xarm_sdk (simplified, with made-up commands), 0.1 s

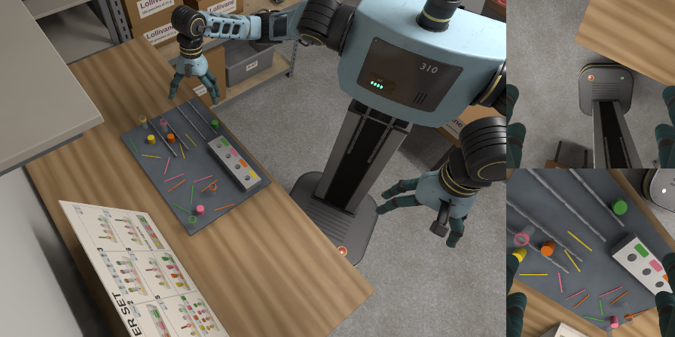R 243 -518 182, 16 7 -98, -37 93 0, 112, tips 19 -66 131, 19 66 131, -19 66 131, -19 -66 131. L 434 126 370, 0 0 -100, 0 -100 0, 112, tips 19 66 131, 19 -66 131, -19 -66 131, -19 66 131. Base. Camera 830 -38 965, -48 -22 -85, -48 88 4
right.set_servo_cartesian([243.3, -518.2, 182.3, 179.9, 10.1, -158.6])
right.set_gripper_position(850)
right.move_thumb(18.6, -66.0, 131.1)
right.move_index(18.6, 65.9, 131.1)
right.move_middle(-18.6, 65.8, 131.2)
right.move_ring(-18.6, -65.8, 131.2)
left.set_servo_cartesian([433.9, 125.8, 370.5, -179.9, 0.1, 0.0])
left.set_gripper_position(850)
left.move_thumb(18.6, 66.1, 131.0)
left.move_index(18.6, -66.1, 131.0)
left.move_middle(-18.6, -66.1, 131.0)
left.move_ring(-18.6, 66.2, 131.0)
base.move(0.0, 0.0, 0.0)

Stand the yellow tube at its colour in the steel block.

right.set_servo_cartesian([244.4, -520.4, 181.3, 179.8, 10.1, -158.4])
right.move_thumb(18.6, -63.9, 131.1)
right.move_index(18.6, 63.3, 131.2)
right.move_middle(-18.6, 63.3, 131.2)
right.move_ring(-18.6, -63.2, 131.2)
left.set_servo_cartesian([433.6, 125.7, 370.6, -180.0, 0.1, 0.0])
